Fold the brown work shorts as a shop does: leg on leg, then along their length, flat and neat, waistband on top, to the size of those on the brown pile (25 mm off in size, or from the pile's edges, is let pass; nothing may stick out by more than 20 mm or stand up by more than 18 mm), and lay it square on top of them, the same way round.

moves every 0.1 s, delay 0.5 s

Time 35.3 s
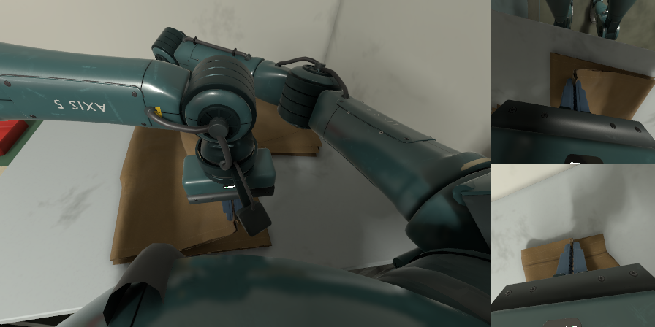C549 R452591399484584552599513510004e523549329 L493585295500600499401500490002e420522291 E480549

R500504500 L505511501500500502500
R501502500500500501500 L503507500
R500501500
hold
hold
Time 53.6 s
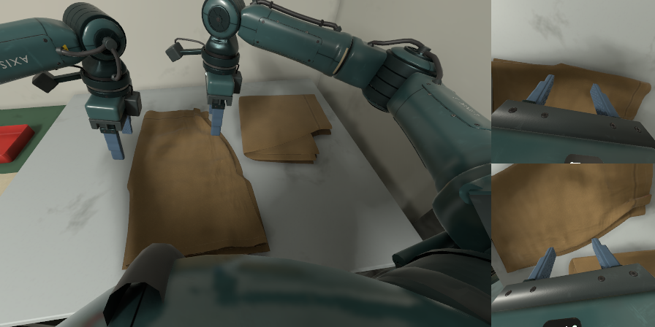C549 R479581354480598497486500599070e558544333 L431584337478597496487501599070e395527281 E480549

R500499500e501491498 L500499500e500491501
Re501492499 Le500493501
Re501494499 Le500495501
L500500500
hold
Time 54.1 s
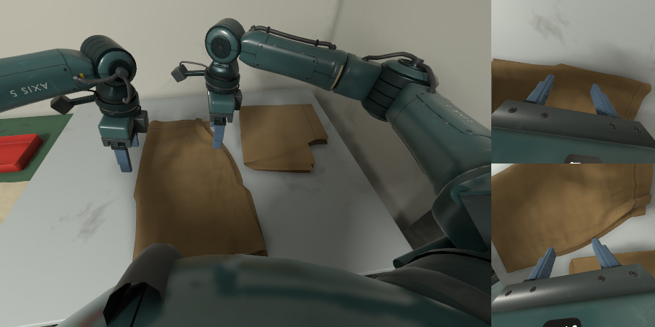C549 R478591354480598497486500599070e559548332 L431594337478598496487501599070e395532281 E480549

hold
hold
hold
R499499499 L499500499501499501500 B500500499
R497499499500499500500 L497500498 B500501497
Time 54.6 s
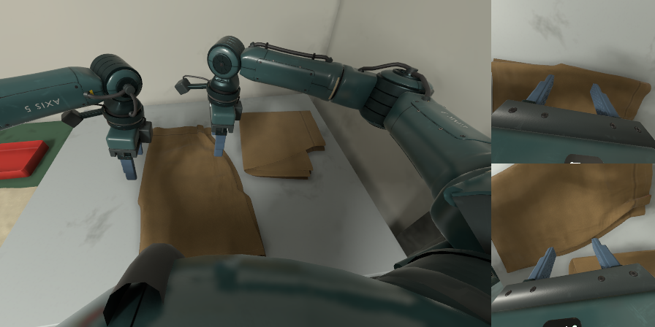C549 R479596355480598498487500599070e559551332 L431599337478598497487501599070e395535281 E480549

R495499499 L495500497500498500500 B501501493
R492500498499498500500 L494500495 B502502490
R490500497499497500500 L493500493500497500500 B502502487
R489500496500496500500 L491500491500497500500 B502502485
R488499495501496500500 L489499489500496500500 B502503482
R486500495500496500500 L489499488500496500500 B502503480
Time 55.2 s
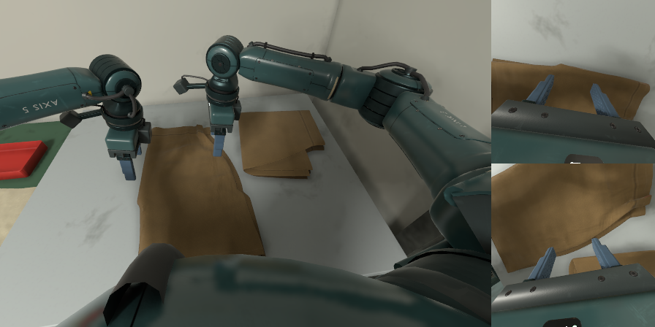C549 R477596354480598497486500599070e558551332 L430599336478597497485500599070e394535281 E480549

R485500495500496500500 L488500487500496500500 B503504478
R484500494500496500500 L488500487500495500500 B503504478
R484500493500495500500 L488500486500495500500 B503504477
R484500492500495500500 L488500486499495500500 B503503478
R486499493500496501500 L489500486499495500500 B503503478
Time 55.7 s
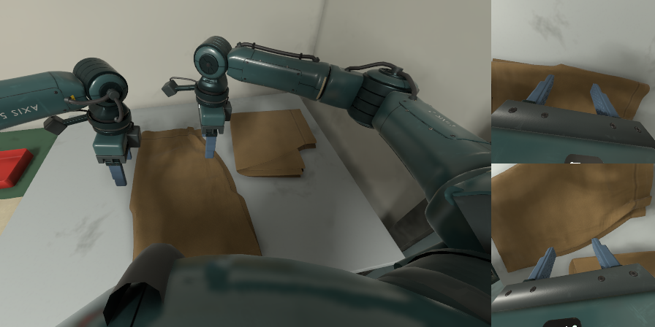C549 R471596352480598496479500598070e552551333 L425598331478597496479500598070e389534276 E480549

R486500494500496501500 L490500487500496500500 B503503479
R487500494500496500500 L491500487500496500500 B503503481
R488500494500496500500 L491500489500497500500 B502503483
R490499495500497500500 L493500490500497500500 B502503485
R492500495500498500500 L495500492500498500500 B501502487
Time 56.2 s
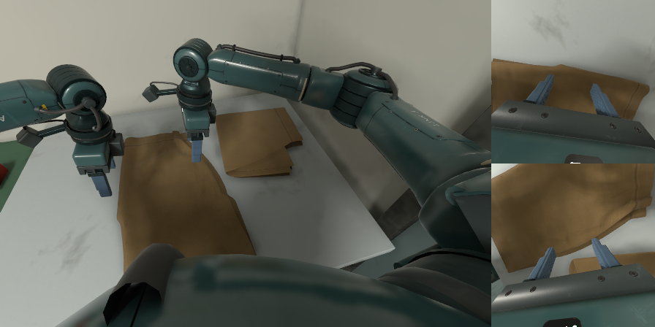C549 R463596349480598494471500596070e545551333 L419599324479597493471500596070e383534270 E480549

R495500497500498500500 L496500494500498500500 B501501491
R497500498 L498500496 B501501494
L499500498
R498500499
R498500499 L499500499500499500500 B500500499
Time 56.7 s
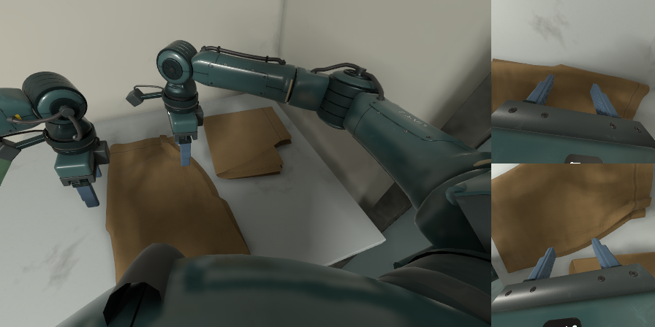C549 R457596346481598493465500594070e539551332 L415599318479598492465500594070e378534265 E480549

R498500499500499500500 L498500497 B500501496
R497500498e498497500 L497500496500499500500 B501501494
R495500497500498500500e496496500 L497500496500499500500 B501501493
R495500497 L497500495500498500500 B501501492
R494500497500498500500 L496500493500498500500 B501502491
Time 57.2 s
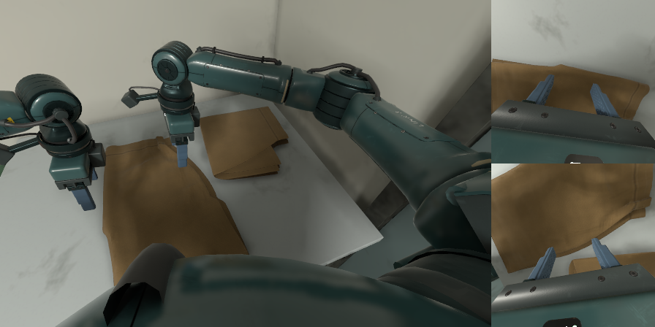C549 R456596345481598492464500593070e538551332 L414599317479597492464500593070e378534264 E480549

R493500496500498500500 L495500492500498500500 B501502489
R492500495500497500500 L494500492500497500500 B502502488
R492500495500497500500 L495500491499497500500 B502502487
R491500494500497500500 L494500490499497500500 B502502486
R490500493500497500500 L494500489500497500500 B502502485
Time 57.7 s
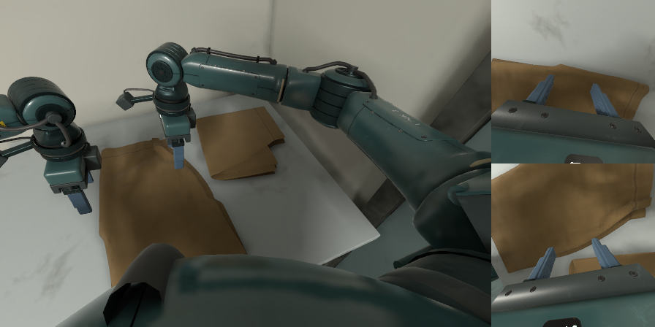C549 R453596344481598492461500592070e536550332 L412599314479597492461500592070e376534261 E480549

R491500493500497500500 L494500489500497500500 B502503484
R490500493500497500500 L494500489500497500500 B502503483
R489500493500497500500 L493500488500496500500 B502503483
R489500492500496500500 L493500487500496500500 B502503483
R490500492500496500500 L494500487500497500500 B502503482
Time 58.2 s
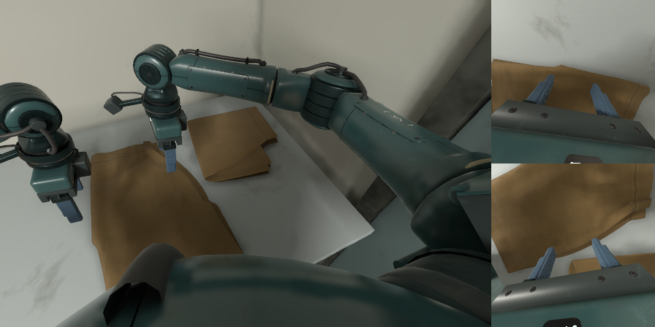C549 R448596341481598491456500590070e531550331 L409599309480597490456500590070e373535257 E480549

R490500491500496500500 L494500487500496500500 B503503482
R490500492500496500500 L494500487500496500500 B503503482
R489500492500496500500 L494500487500496500500 B502503482
R490499491500497500500 L494500486500497500500 B502503482
R491499491500497500500 L495500486500497500500 B502502483
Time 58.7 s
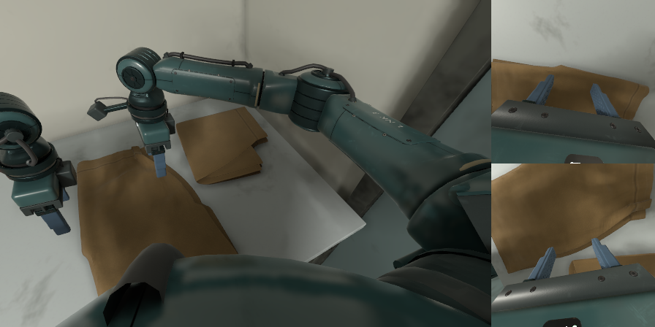C549 R443596337482598489451500587070e526550330 L406599303481597489451500587070e370535250 E480549

R491500492500497500500 L495500488500496500500 B502502484
R491500492500497500500 L496500489499496500500 B502503484
R491500492501497500500 L496500488499497500500 B502503485
R492500493500497500500 L496500489500498500500 B502502486
R493500493500497500500 L496500490500497500500 B502502487
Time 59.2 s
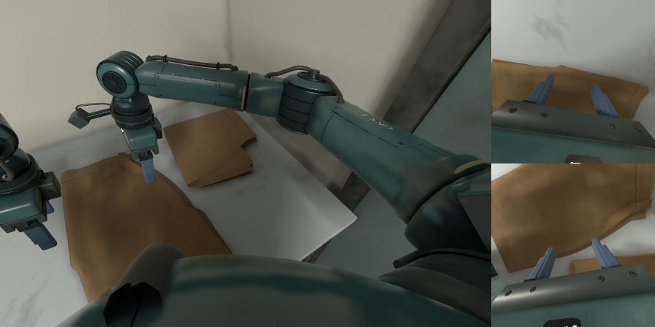C549 R437596332483598488445500584070e520550328 L402599296482598488445500584070e367535243 E480549

R494500494500497500500 L497500491500497500500e498497491 B502502488
R494500494 L497500492500498500500 B502502489
R495500494500498500500 L498500493500498500500 B501502490
R496500496 L499500494 B501501492
R497500496500499500500 L499500494500499500500 B501501494
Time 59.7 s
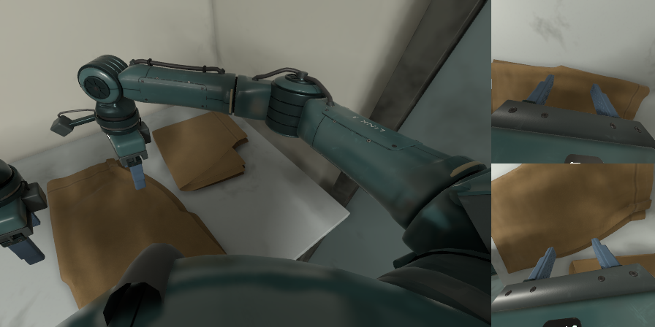C549 R433596328484598487440500580070e515550326 L400599290482597486440500580070e365535238 E480549

R498500497500499500500 L499500496500499500500 B501501495
R498500498 L499500497 B500501496
L499500498
hold
hold
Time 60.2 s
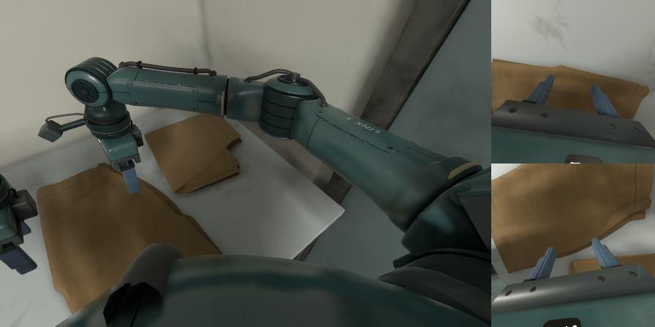C549 R430596326484598487438500578070e513550324 L399599286483597486438500578070e364535234 E480549

hold
R500500500
hold
hold
hold
hold
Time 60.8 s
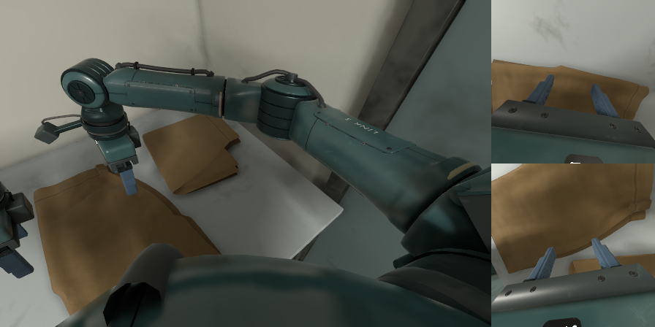C549 R430596325484598487437500578070e512550324 L399599285483597486437500578070e364535233 E480549

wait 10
Re501491502
Re503478504
R501500500e501472504
R501501500e500472502 Le500501500
Re499472500 Le500501499
Re498471498
R501500500e495471496
Re495473495
R501501501e495478494
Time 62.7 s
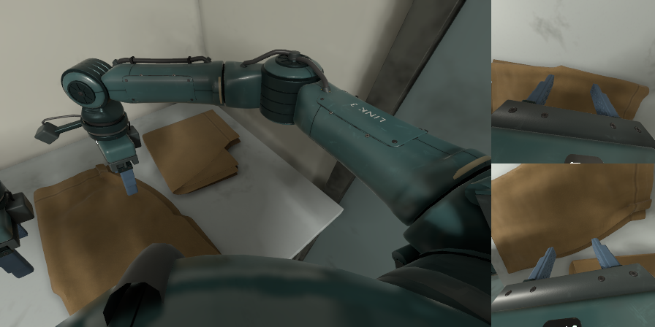C549 R430596325484598487437500578070e513540325 L399599285483597486437500578070e364535233 E480549

Re497487496
R500500500500500499500
R500499500
hold
hold
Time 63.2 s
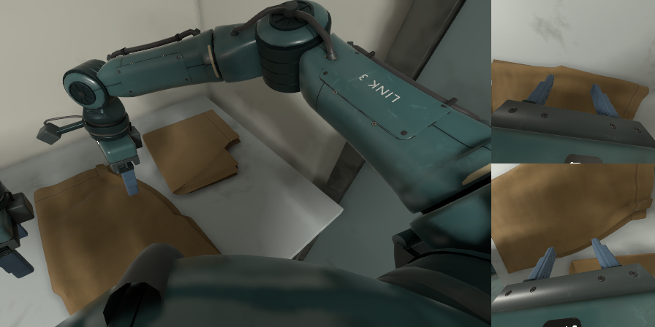C549 R430596325484598487437500578070e511525323 L399599285483597486437500578070e364535233 E480549

R506506497 L502504499
R512511493 L504509498
R516515490 L506512498
R517516489 L506513498
R518518489500501501500 L506515497500501500500
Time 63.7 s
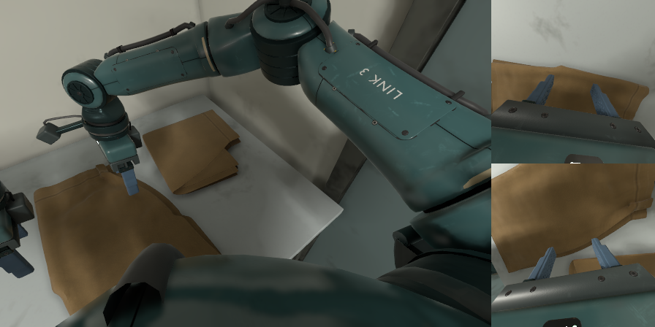C549 R430596325485598487437500578070e510524323 L399599285483597486437500578070e364535233 E480549

R518519489e512501506 L506516497
R517520489e509501504 L507517498
R514519491e507502503 L505517498
R511519493e505506503 L503517498
R507518496e502508502 L502516499
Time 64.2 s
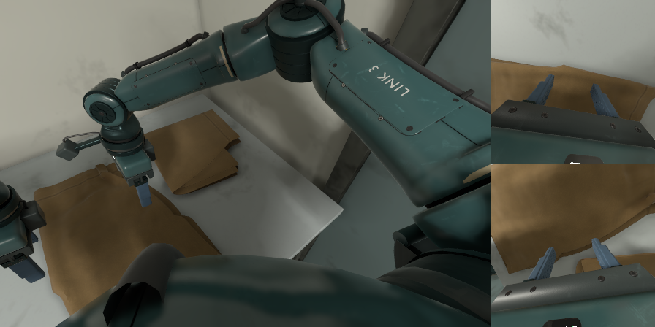C549 R438604320484598487438500578070e517525326 L401605284483597486437500578070e364537234 E480549

R504517497e499509501 L501516500
R502516499e498507500 L501516500
R501515499e498508500 L501514499
R500513499e499507500 L500513499500501500500
R500511500e499506500 L500511500
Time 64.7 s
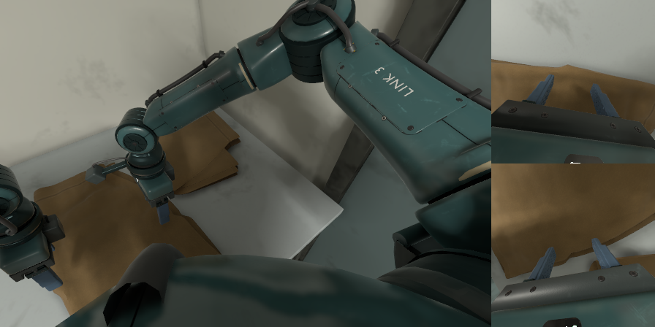C549 R444614315483598487438500579070e520527328 L404614283483597486438500578070e365541237 E480549

R500509500e499505500 L500510500
R500507500e500504500 L500508500
R500506500e498502499 L500507500
hold
hold
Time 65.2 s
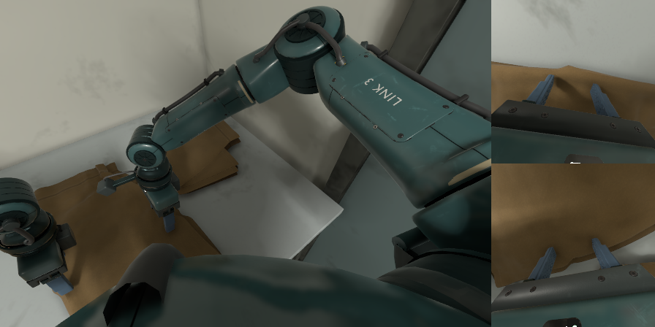C549 R445621315484598487438500579070e519531328 L404621283483597486438500579070e365543238 E480549

hold
R500504500499500500492 L500501500500500500492
L500502500
R501503500500500500500 L500503500500500500492
hold
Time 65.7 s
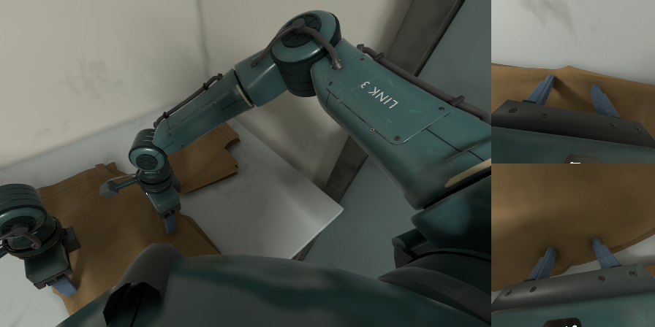C549 R445623315483598487438500579069e518531328 L404623283483597486438500579070e365544239 E480549

hold
L499502500500500500497
hold
hold
hold
hold
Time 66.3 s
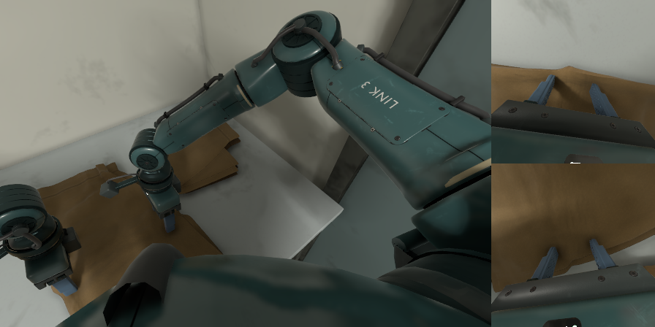C549 R445622315483598487438500579062e518531328 L404624283483598486438500579063e365544239 E480549

R501504500500500500490 L500502500500500500490
R501504500500500500490 L500502500500500500490
R501503500500500500490 L499503500500500500490
R500504500500500500490 L499503500499500500490
R500504500500500499490
R500503500500500499497 L499502500500500500497
hold
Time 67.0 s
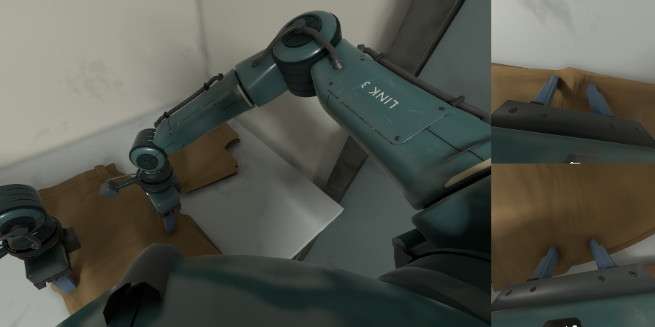C549 R445622315483598487438499579056e518532328 L404623283483598487438500579050e365544239 E480549

hold
hold
hold
hold
L500503500500500500503
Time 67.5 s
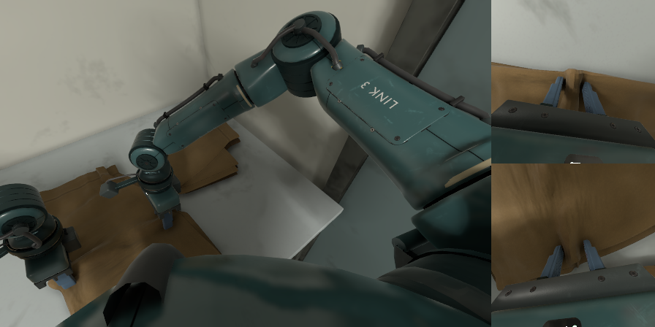C549 R445622315483598487438500579040e518532328 L404623283483598486438500579038e365544239 E480549

hold
hold
L500502499499500500497
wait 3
R500504500500500500494 L499503500500500500494
hold
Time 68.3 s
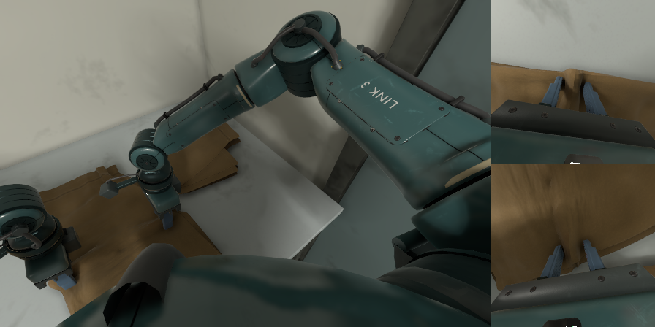C549 R445622315483598487438500579040e518532328 L404623283483598486438500579040e365544239 E480549

R501503500500500500494 L499502500500500500494
R501504500500500500494
L499503500500500500494
R501504500500500500494
L499503499499499500494
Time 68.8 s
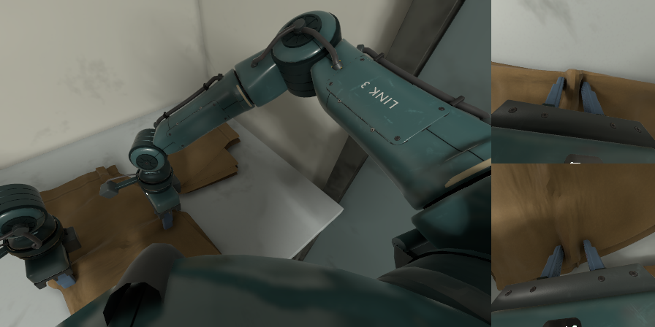C549 R444622315483598487439500579035e518532328 L404624283483598486439500579033e365544239 E480549

R500504500499500499494
L500503500500500500494
R501504500500499499494
L499503500500500500496
R501504500500500500495
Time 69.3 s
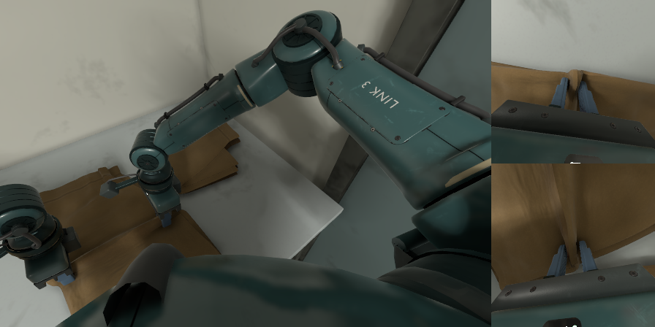C549 R445622315482598488439499579023e518531328 L404623283483598487439500579018e365544239 E480549

L500503499499500500497
R501504499499500499496
L500503499500500500497
L500503499500500500504
hold
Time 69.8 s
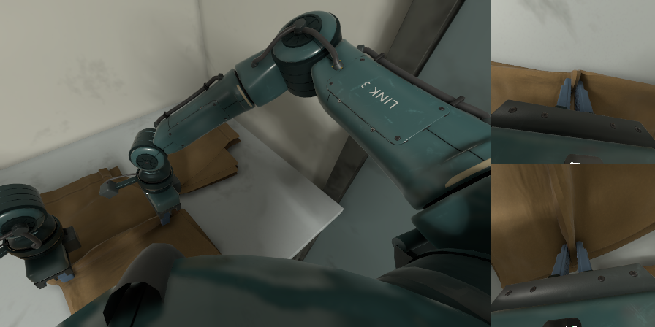C549 R444622315483598488438499579012e518531328 L404623283483598487438500579009e365544239 E480549

R501505500500500499497
R501505500500500499504
hold
hold
hold
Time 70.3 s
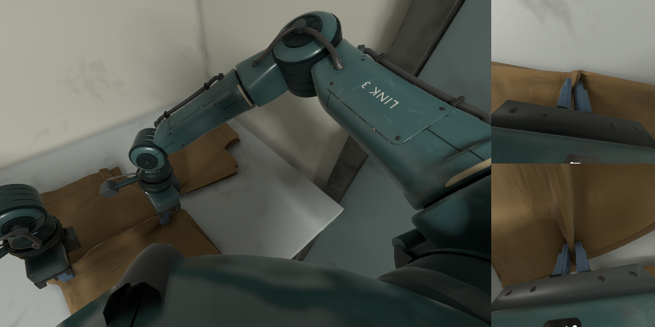C549 R444622315483598487438499579010e518532328 L404623283482598487438499579008e365544239 E480549

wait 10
R502497499 L500495499
R502489499 L500488499
R501484500500500500504 L500482500
R500481500500500500500 L500480500
R500479501e503485499 L500479500e500489497
R500478501 L500478500e499487498
R500477500 L500477499
R501476499 L500476499
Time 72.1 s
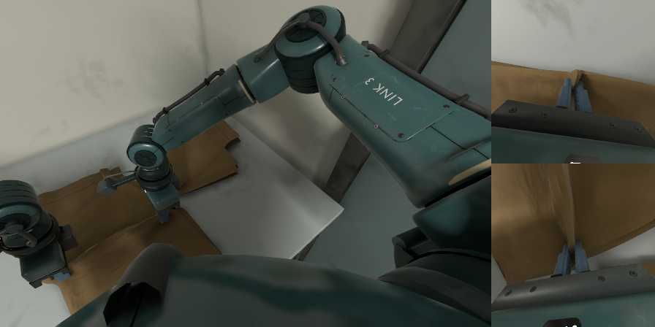C549 R445618315483598487438500579009e520529328 L404619283482598486438500579008e365543238 E480549

R500474500 L500475500
R500474501 L500474500
R500473500 L500473500
R501473500e505485497 L500472500
R500472501e504484496 L500472500
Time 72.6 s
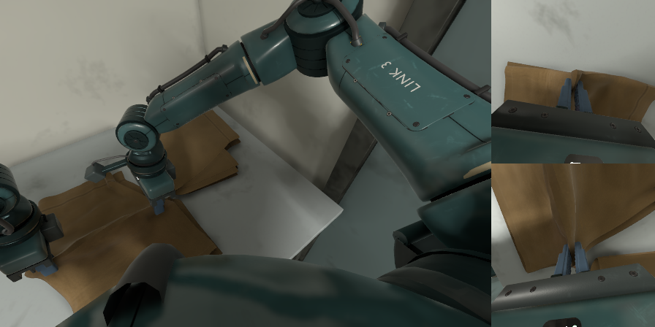C549 R445607315483598487438500579009e522522328 L404608283482597486438500579008e364538236 E480549

R500472501e504486497 L500472499
R500473500e504487497 L500473500
R500473500 L500473500
R500474500 L500473500
R500474501500501500500 L500474500
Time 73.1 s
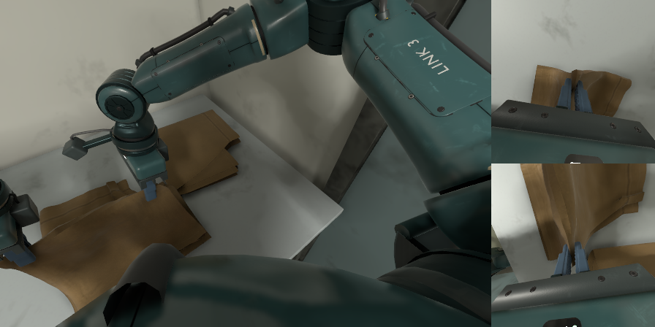C549 R445592315483598487438500578009e525514327 L404593283482597487438500579008e364533234 E480549

R499475502 L499475502
R498475503501501501500e502487495 L498475503501501501500
R498477503502501501500 L497476504e502488501
R498477503503501501500 L496477504502501501500e503484499
R497479504502501502500 L496479505502501502500e503482498
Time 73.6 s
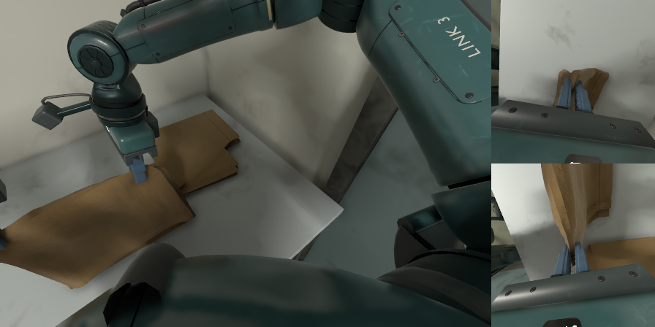C549 R445578315483598487438500579009e527509325 L404578283482597486438500579008e364528234 E480549

R497480505502502502500 L495480506503502502500e504483498
R497481505503502502500 L495481507503502502500e504484498
R496482505503502502500 L495482507503501502500e504484498
R497484504503501502500 L495484506502501502500e504485498
R497485504503501502500 L495486506502502502500e503488498
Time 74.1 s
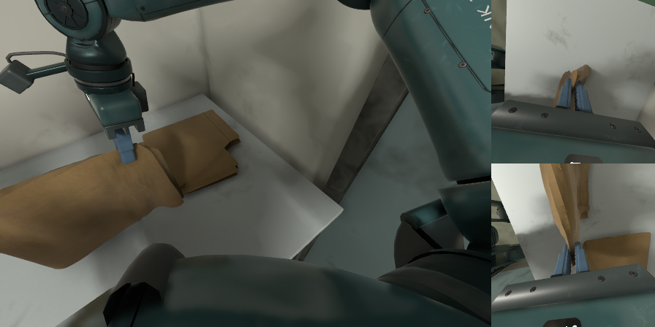C549 R444565317481598490440496580009e528502323 L402566285480597489440496580008e366521233 E480549

R497487505502502502504 L496487506503502502500e503490498
R497488504502502502500 L496487506503501502500e503491498
R498489503502501501500 L496489505502501502500e503491498
R498490503502501501500 L497491504e502493499
L498494502501501501500e501496499
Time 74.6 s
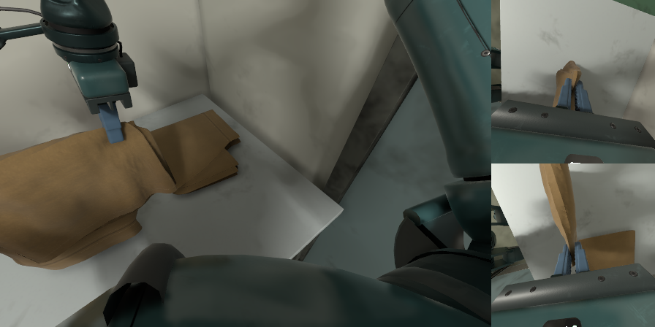C549 R442556319477597496442490581009e529498320 L400557289476597494442491581008e368514232 E480549

L499498501
hold
hold
hold
hold
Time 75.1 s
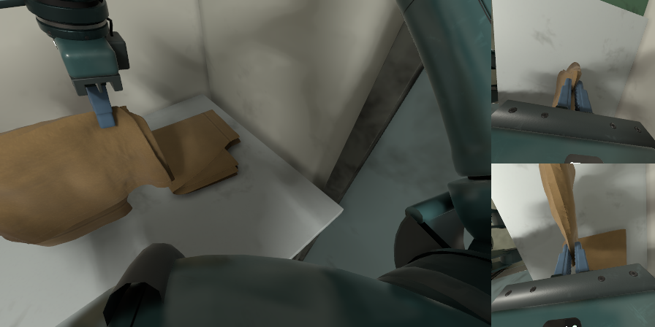C549 R441551321475597499444486582009e529496319 L398552291474596498444486582008e369510232 E480549

hold
hold
R500499500
hold
hold
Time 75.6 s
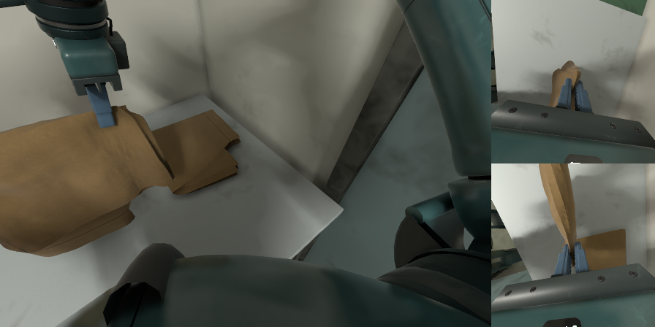C549 R441551321475597499444486582009e529496319 L398552291474596498444486582008e369510232 E480549

hold
hold
hold
hold
hold
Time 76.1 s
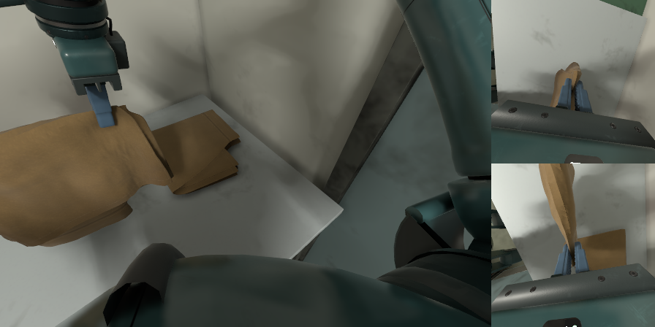C549 R441551321475597499444486582009e529496319 L398552291474596498444486582008e369510232 E480549

hold
hold
hold
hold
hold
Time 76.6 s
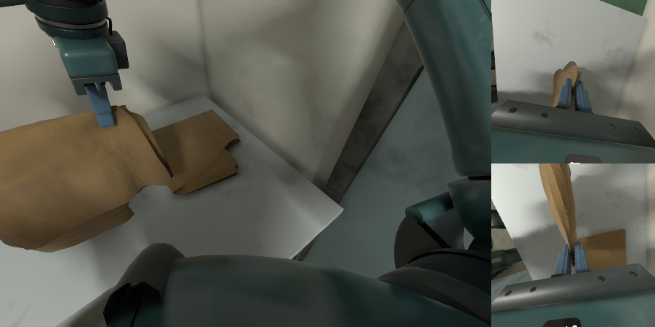C549 R441551321475597499444486582009e529496319 L398552291474596498444486582008e369510232 E480549

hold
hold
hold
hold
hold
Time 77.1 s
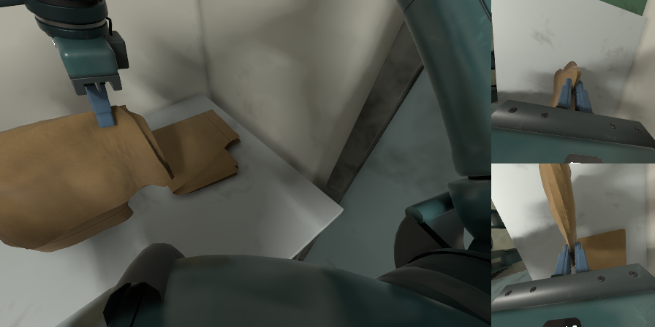C549 R441551321475597499444486582009e529496319 L398552291474596498444486582008e369510232 E480549

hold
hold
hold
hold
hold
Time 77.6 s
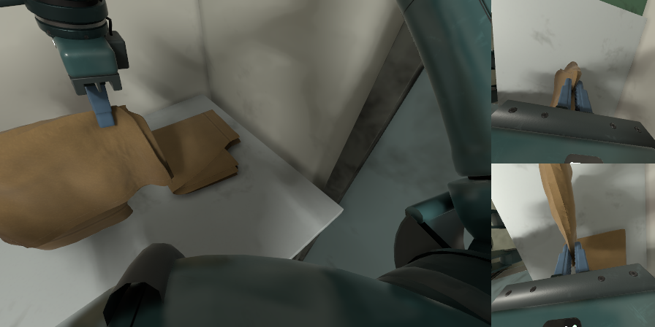C549 R441551321475597499444486582009e529496319 L398552291474596498444486582008e369510232 E480549

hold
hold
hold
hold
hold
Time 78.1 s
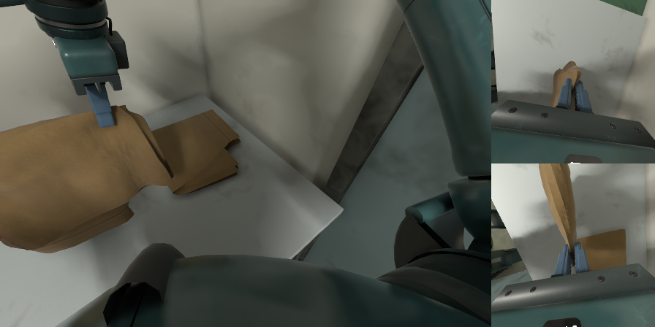C549 R441551321475597499444486582009e529496319 L398552291474596498444486582008e369510232 E480549

R499499502501502500500 L497499503501501501500
R498499503501503500500 L494499507502503502500
R497498504502504501500 L493499510502504502500
R498498504502505501500 L493498511501505502500
R498498504502505500500 L493498512501505502500
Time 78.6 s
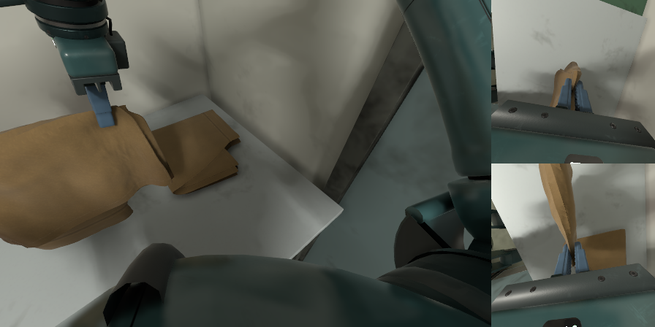C549 R441551321475597499444486582009e529496319 L398552291474596498444486582008e369510232 E480549

R498499505501505500500 L493498513502505503500
R498499506502506500500 L493499514503505503500
R499498506502506501500 L494498515503506503500
R499498507502506501500 L494498516503506503500
R500498507502507501500 L494498517503506503500
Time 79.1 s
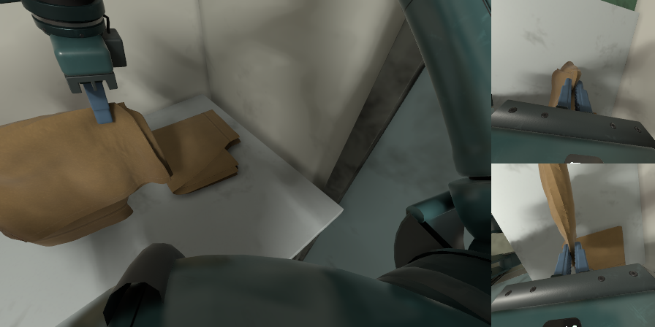C549 R440551323474597504451484585009e528495318 L395551297471596503451483585008e369510233 E480549

R500498508503507500500 L494498518503507503500
R500498508503507500500 L495498519504507503500
R501498508503508500500 L496498520504507503500e503496505
R502498509503508500500 L497498521504507503500
R503498509503508501500 L498498522505508503500
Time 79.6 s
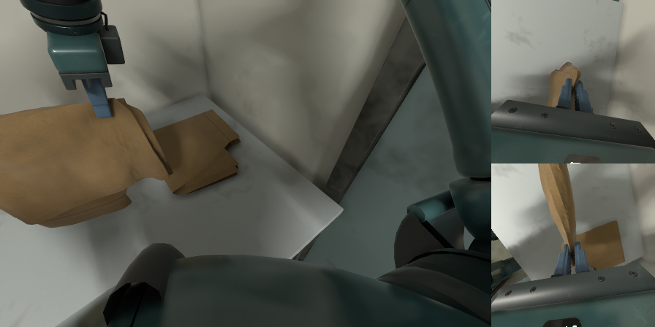C549 R439550326474596509461481590009e527494317 L391551305467594511460476589008e370510236 E480549

R503498509503508501500e500493495 L499498523505508503500
R504498509503509500500 L499498524505508503500
R505498509503509500500 L501498525505508503500
R506498510504509500500 L502498525506509503500
R507498510504510500500 L503498525506509503500
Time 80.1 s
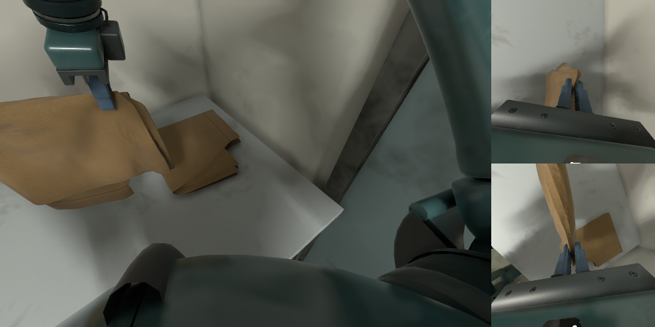C549 R440549330476595517473476593009e527492315 L390550316465591522474468591008e371509239 E480549

R508498509504510500500 L505499525506509502500
R509499509504510499500 L506499526506509502500
R510499509504510499500 L508499526506509502500
R510499508504510500500e501492493 L509499526507509502500
R511499508504510500500e502492492 L511499525507509502500
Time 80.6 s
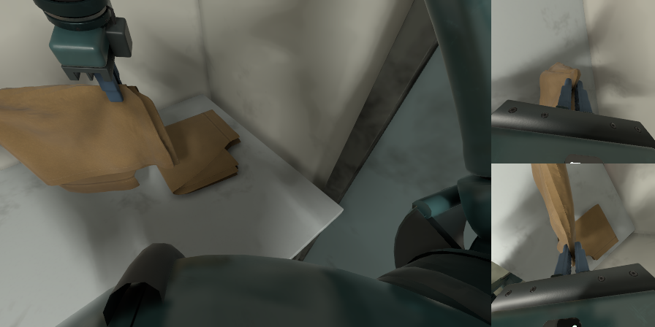C549 R442549335479594527489471595009e527489313 L390549329465587536490459591008e373510244 E480549

R512498507504510499500e501493493 L512499525507509501500
R513499507504510499500e501494494 L514499526507509501500
R514499508504510499500e502493495 L515499526507509501500
R515500509504511499500 L517500526508509501500
R516499510505511499500 L518499527508509500500
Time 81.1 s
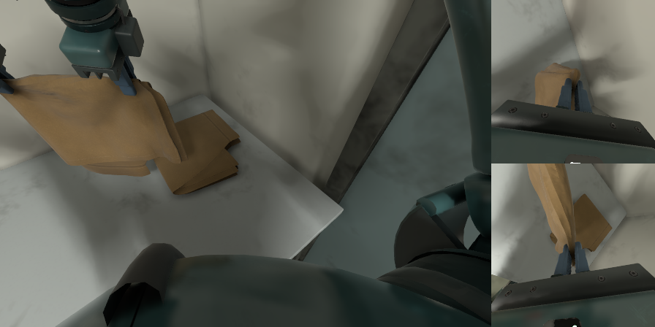C549 R447548340486592536506464593008e528485310 L395549343470581550506449586008e375511250 E480549

R517500510505510498500 L520500528507509500500
R518499511504510498500 L521499529508509499500
R519499513504510498500 L523500530508509499500
R519499513504510498500e501496495 L524500530508509499500e512504517
R519500514505510498500 L525500530507509499500
